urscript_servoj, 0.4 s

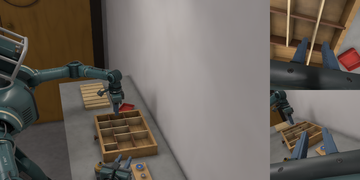R joints 59 71 -66 75 -4 63 -99, 542 -334 208, 42 91 0, 91 -42 0, 30. L joints 83 33 -75 82 82 -100 55, 533 175 114, 0 0 -100, -13 99 0, 30. Torso joints 369. Base. Camera 477 -1400 1096, 9 87 -48, 99 -11 -1
servoj([1.0349, 1.2362, -1.1537, 1.3060, -0.0668, 1.0986, -1.7233]) # right
rq_move(186) # right
servoj([1.4445, 0.5741, -1.3162, 1.4338, 1.4364, -1.7384, 0.9606]) # left
rq_move(185) # left
set_torso([0.369])
set_base([0.000, 0.000, 0.0000])

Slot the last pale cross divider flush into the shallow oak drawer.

servoj([1.0291, 1.2342, -1.1441, 1.3046, -0.0721, 1.0990, -1.7191]) # right
servoj([1.5954, 0.6859, -1.3623, 1.7582, 1.6268, -1.7952, 1.2049]) # left
set_base([0.000, 0.000, 0.0001])
